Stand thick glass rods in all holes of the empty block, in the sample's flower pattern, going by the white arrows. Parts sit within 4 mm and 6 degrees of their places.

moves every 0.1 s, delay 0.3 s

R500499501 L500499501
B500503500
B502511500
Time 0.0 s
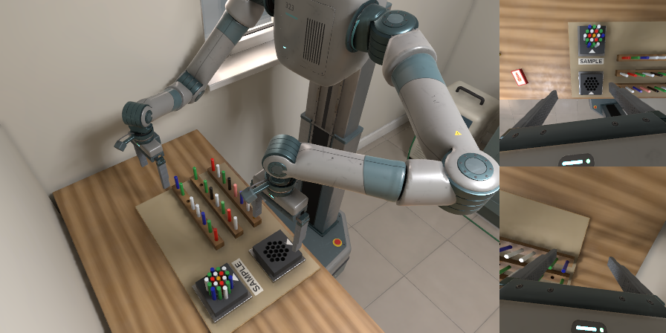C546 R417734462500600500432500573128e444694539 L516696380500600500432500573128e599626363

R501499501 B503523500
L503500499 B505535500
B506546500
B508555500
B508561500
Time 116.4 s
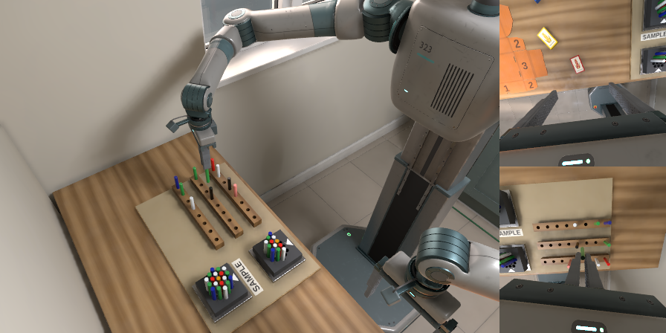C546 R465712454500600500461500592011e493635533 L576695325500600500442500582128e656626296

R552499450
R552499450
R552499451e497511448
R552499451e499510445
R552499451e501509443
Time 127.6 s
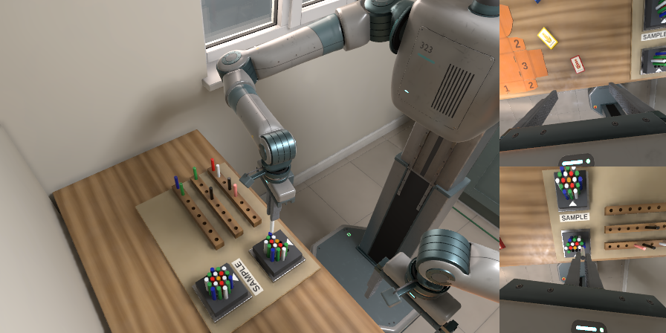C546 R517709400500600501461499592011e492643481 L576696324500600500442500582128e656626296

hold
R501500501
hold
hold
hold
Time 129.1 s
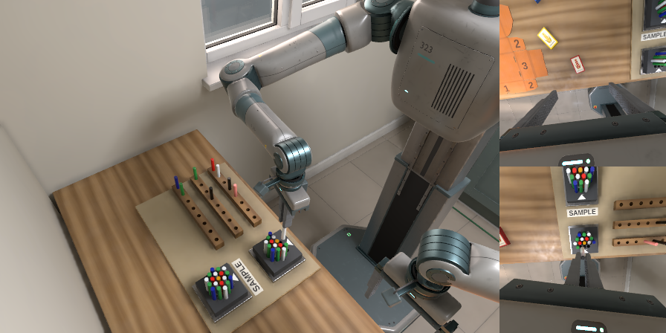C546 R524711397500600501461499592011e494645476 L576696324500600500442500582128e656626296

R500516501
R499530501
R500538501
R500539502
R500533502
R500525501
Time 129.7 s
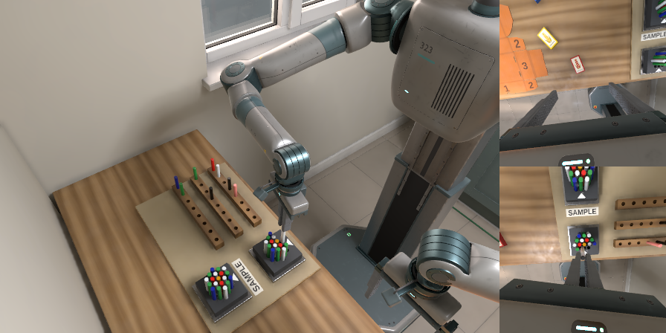C546 R524717397500600501461499592011e494647476 L576696324500600500442500582128e656626296

R500520501
R501516501
R501513502
R500508502
R500504502
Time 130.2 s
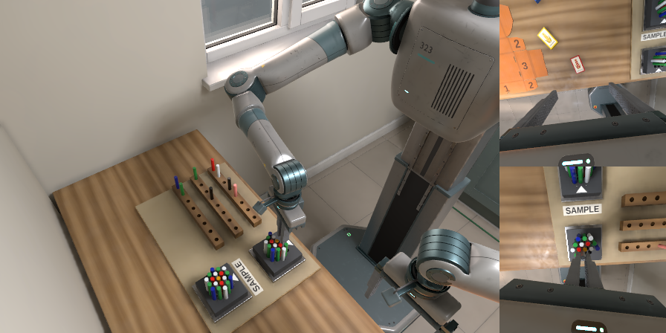C546 R524730397501600501461499592011e497654477 L576696324500600500442500582128e656626296

hold
hold
hold
R501499501500500500515
hold
hold
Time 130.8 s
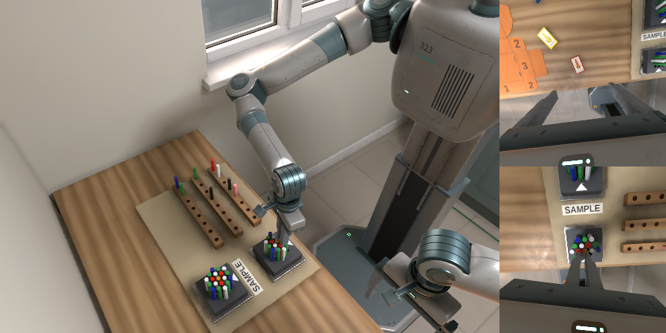C546 R524733397500600501460499592011e498656477 L576696324500600500442500582128e656626296

R500499502
R499496504
R496490507
R489487518e491489517
R479489533e488487533
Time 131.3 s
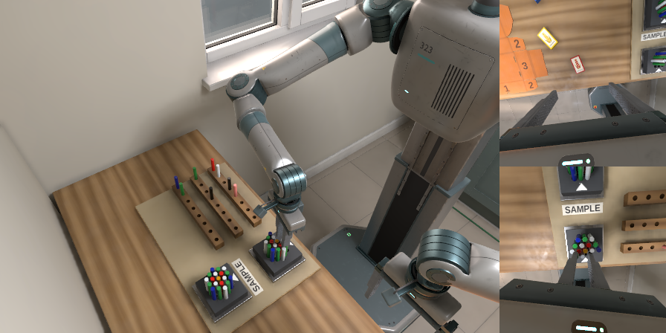C546 R524733396500600501460499592026e498656477 L576696324500600500442500582128e656626296

R471493547e487487549
R464497556e488486559
R462498560
R461499562
R461499561500500500500
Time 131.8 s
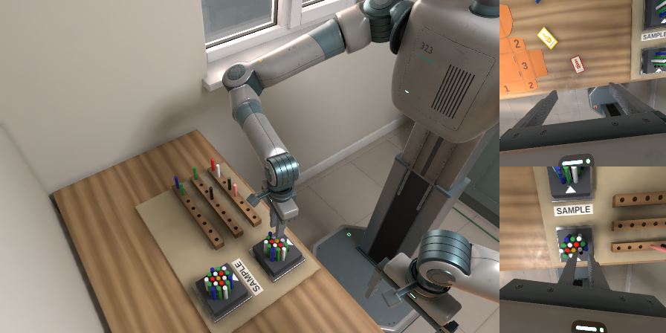C546 R518729405500600501461499592026e495653486 L576696324500600500442500582128e656626296

R461499561
R460499561
R460499561
R460499561e507481553
R461500561e509481550
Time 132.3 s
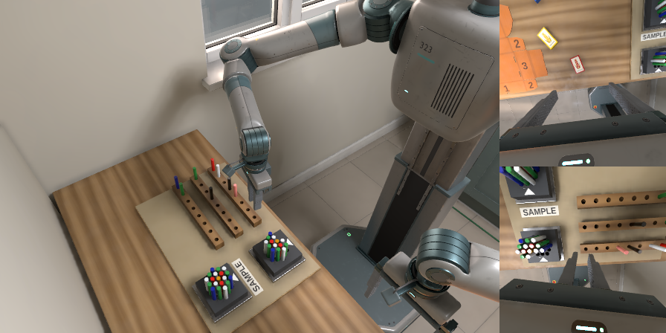C546 R502729430500600501460500592026e492647513 L576696324500600500442500582128e656626296

R461499561e510480547
R461499561
R461499560
R461499560
R464501556
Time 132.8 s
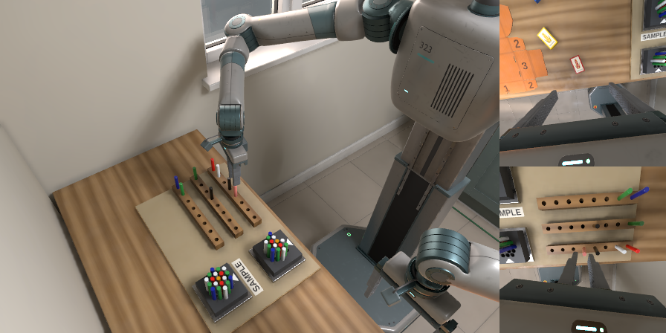C546 R485729455501600501460500592026e496639536 L576695324500600500442500582128e656626296

R468505551
R476512539
R484520526
R492522514
R497519505
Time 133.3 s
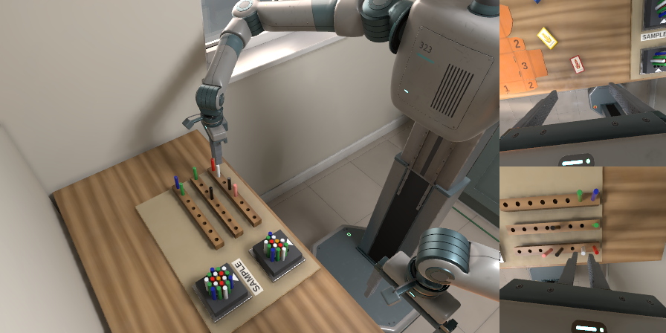C546 R469730478501600500460500592026e501634552 L576695325500600500442500582128e656626296

R500512502
R501506500
hold
hold
hold
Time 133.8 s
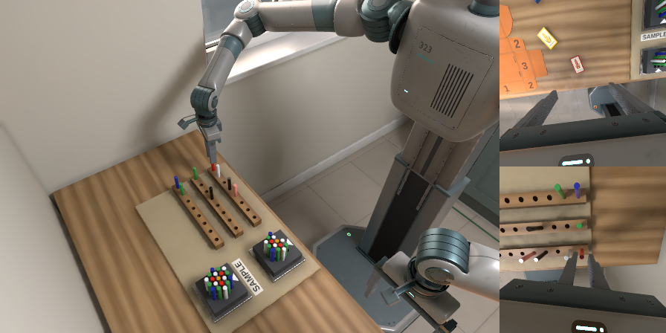C546 R464738485501600501460500592026e503636553 L576696324500600500442500582128e656626296

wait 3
R502498499
hold
R502498499
hold
hold
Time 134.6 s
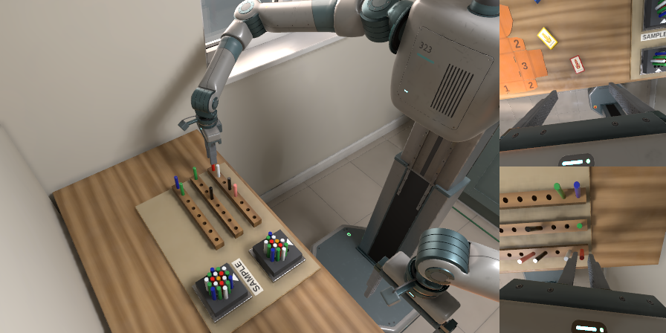C546 R465738485501600501460499592026e503636553 L576695324500600500442500582128e656626296

R501499500500500500474
hold
hold
hold
R501495500e498496498
R501488500
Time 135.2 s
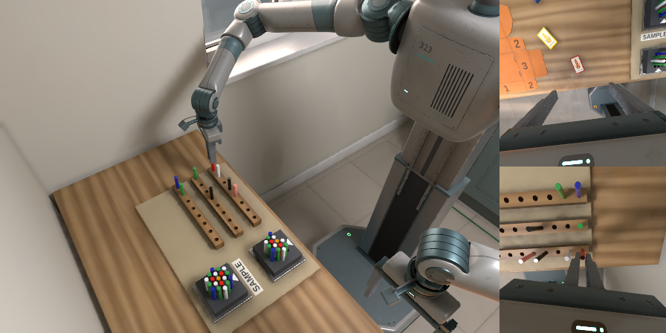C546 R465738485501600501460499592011e503636553 L576695324500600500442500582128e656626296

R501475500
R502459500
R503446498
R507438492
R514442482
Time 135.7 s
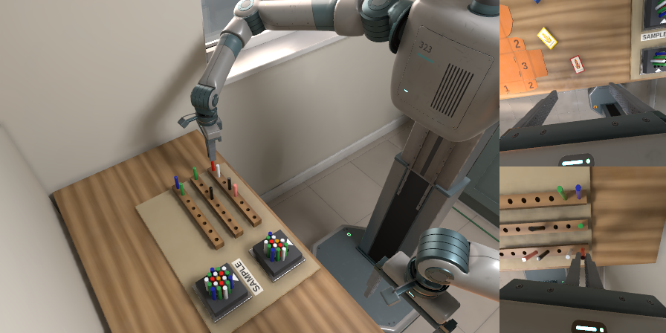C546 R465734485500600501460499592011e502634553 L576695324500600500442500582128e656626296

R523453468
R531468455e485497476
R536482447
R539492443
R540497442
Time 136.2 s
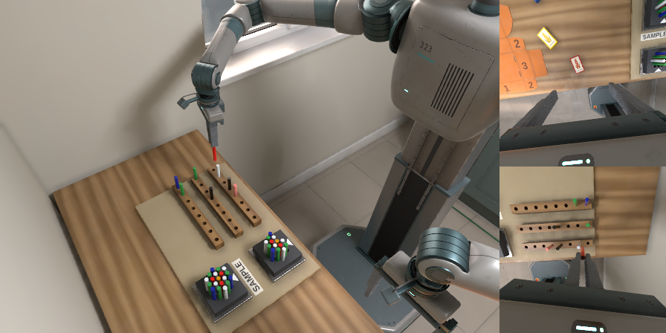C546 R469712478500600501461500592011e502627556 L576695325500600500442500582128e656626296

R541499442
R541499443
R540499442e484512445
R540499442
R540499442
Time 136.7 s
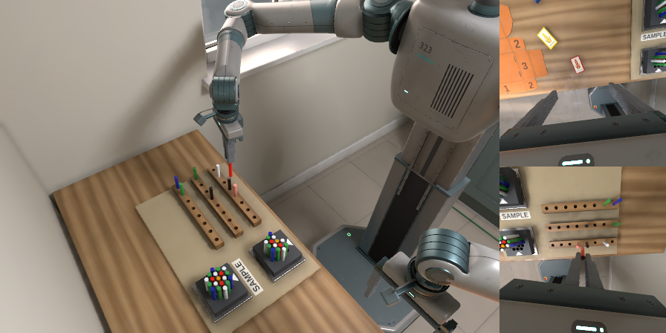C546 R485709454500600501461499592011e495631540 L576696324500600500442500582128e656626296

R541499443
R540499443
R540499443
R539499444e500509435
R538499445499500500500
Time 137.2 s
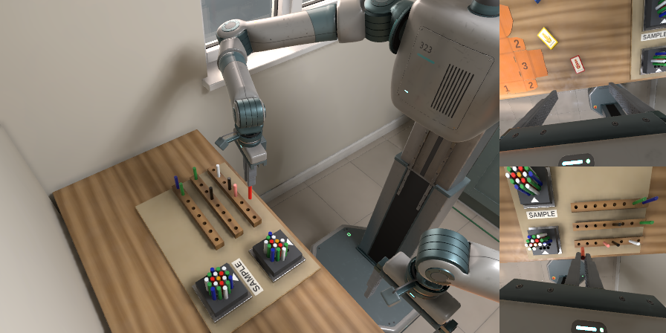C546 R501709430500600501460499592011e490636516 L576696324500600500442500582128e656626296

R535499450
R530500458
R523502468
R515505479
R509505489
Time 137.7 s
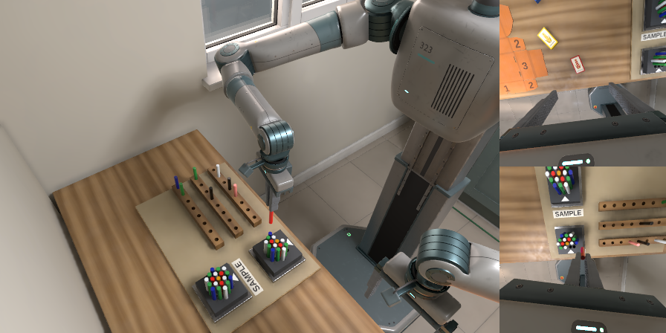C546 R516709407500600501461499592011e490640490 L576696324500600500442500582128e656626296

R504504496
hold
hold
hold
hold
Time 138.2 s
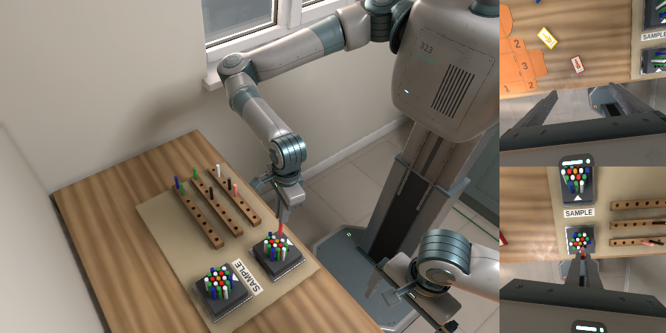C546 R522711400500600501460500592011e492643479 L576696324500600500442500582128e656626296

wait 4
R500499503
hold
hold
hold
R500507502
R499516502
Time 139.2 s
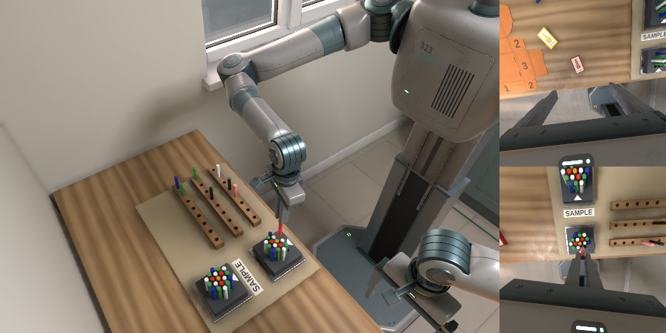C546 R522711400500600500460500592011e492643480 L576696324500600500442500582128e656626296

R499530502
R500538502
R500539502
R501533501
R501525501e505511499
R500520501
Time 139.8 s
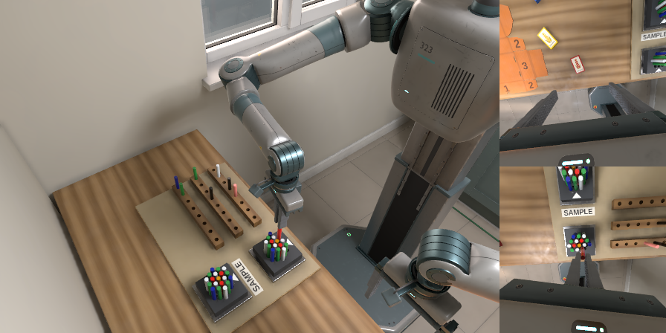C546 R521719400501600501460500592011e493647480 L576696324500600500442500582128e656626296

R500516502
R500513502
R500508502
hold
hold
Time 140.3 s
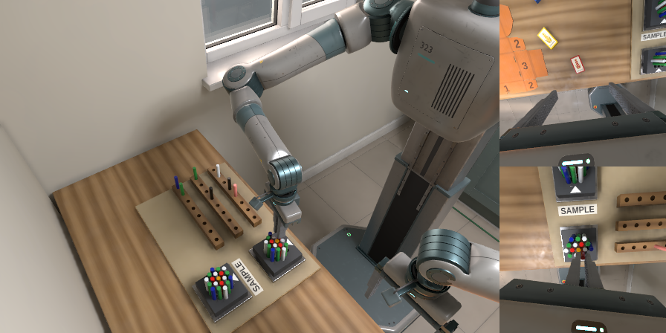C546 R521730400501600501460500592011e496653481 L576696324500600500442500582128e656626296

hold
R501499501500500500515
hold
hold
hold
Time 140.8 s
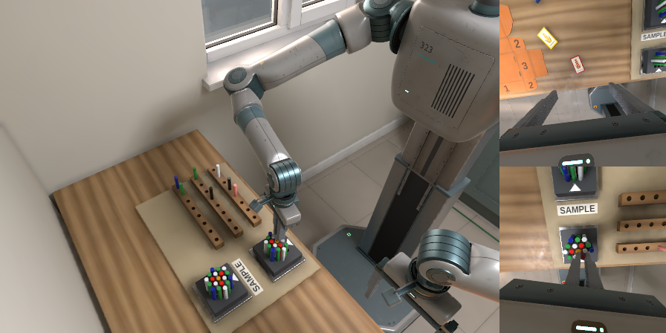C546 R521732400501600500460500592011e496654481 L576696324500600500442500582128e656626296

R500498502
R497494504
R492489507
R479488516
R465490525
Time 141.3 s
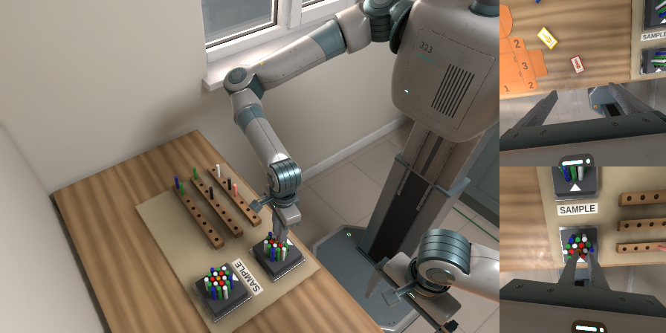C546 R521732400501600500460500592026e496654481 L576696324500600500442500582128e656626296

R453495534
R447497538500500500500e490484539
R445499540
R444499540
R444499539
